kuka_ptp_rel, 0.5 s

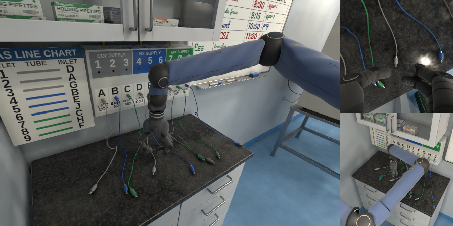R joints 107 24 -113 91 -72 18 -65, 823 -86 112, -4 5 -100, -74 -67 0, 22, tips 0 -23 159, 15 21 160, -15 22 160. Torso joints 685. Base. Camera 367 320 644, 60 -64 -47, -70 -71 7

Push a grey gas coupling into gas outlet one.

PTP_REL {A1 -3.73, A2 0.04, A3 -0.78, A4 -0.35, A5 2.57, A6 -3.47, A7 -0.14}
GRIP(22.6)
